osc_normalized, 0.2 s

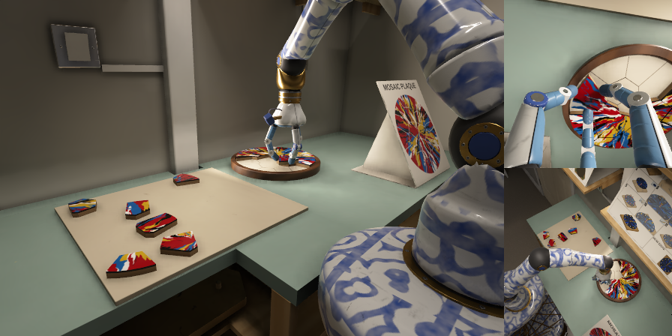R 532 -197 61, 0 0 -100, 92 -40 0, 39, tips 0 -27 146, 25 14 147, -25 14 146. Base. Camera 29 421 294, 68 -66 -32, -69 -72 1

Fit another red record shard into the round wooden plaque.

[-0.049, -0.159, -0.024, -0.002, -0.001, 0.236, 0.65, 0.000, 0.000, 0.000, 0.000, 0.000, 0.000, 0.000, 0.000, 0.000, 0.000, 0.000, 0.000]
